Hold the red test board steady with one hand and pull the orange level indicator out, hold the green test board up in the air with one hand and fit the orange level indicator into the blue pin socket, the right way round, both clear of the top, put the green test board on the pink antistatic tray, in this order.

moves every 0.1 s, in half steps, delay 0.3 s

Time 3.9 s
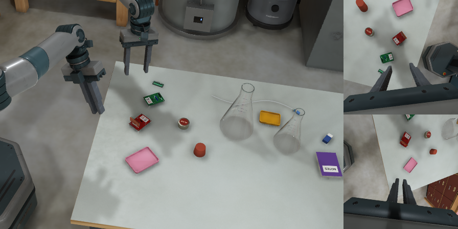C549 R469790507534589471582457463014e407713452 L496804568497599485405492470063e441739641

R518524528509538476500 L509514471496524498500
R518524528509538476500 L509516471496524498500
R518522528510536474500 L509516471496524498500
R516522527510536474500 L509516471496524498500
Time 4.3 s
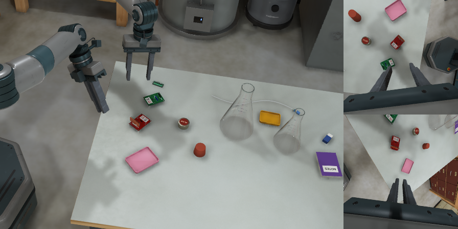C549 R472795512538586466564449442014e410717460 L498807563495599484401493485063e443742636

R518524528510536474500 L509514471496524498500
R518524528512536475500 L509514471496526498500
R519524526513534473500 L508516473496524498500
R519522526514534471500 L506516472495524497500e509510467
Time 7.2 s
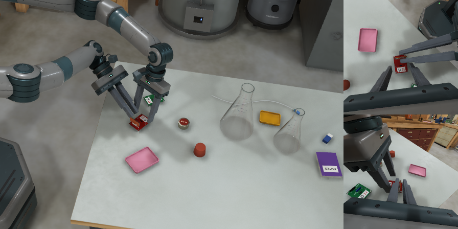C549 R496822534562558447435500424014e411756501 L504829539483597480424500565063e449755605

R495494497 L494496499
hold
hold
L496496498
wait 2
R503510495 L498510499
R509522491 L498522499
R512530488 L496530498
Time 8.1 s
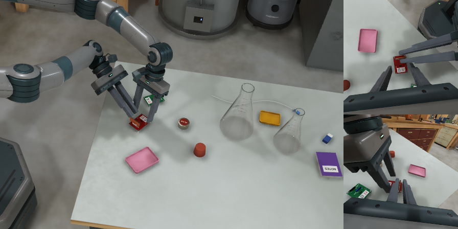C549 R496822534562558447435500424014e412756500 L503829539483597480424500565063e449755605

R511530490 L495528496
R506524492 L494522495
R503516493 L494516495e501504485
Le501498487
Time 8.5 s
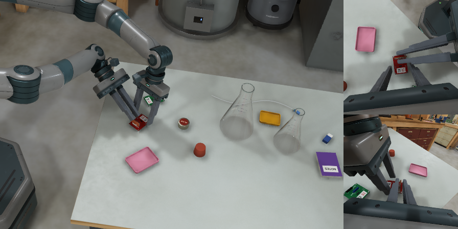C549 R498826532562558446434500424014e411758501 L504833539483597480424500565063e448757605

hold
L497498501
hold
R498498499500500500486 L497498501500500500460
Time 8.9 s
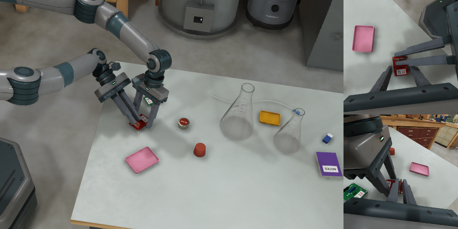C549 R499829531562558447435500424014e410761502 L503836538483597480424500565063e448758604

L496498500500500500460
L496498498500500500460
L496498498500500500490
L496498498500500500490
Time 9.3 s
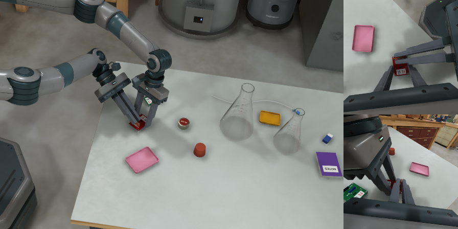C549 R499829531562558447435500424006e410761502 L503836538483597480424500565049e448758604

L496498498500500500490
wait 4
L496502498
L496506498
L496510498
R498496499 L496514498
R498494499
R498490499
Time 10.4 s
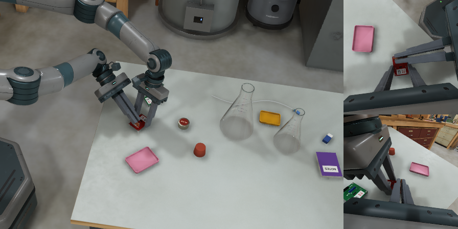C549 R499829531562557447435500424005e410761502 L503836538483596480425501566049e448758604

R498488499
R498484499
R497484501
R497482501 L496514500
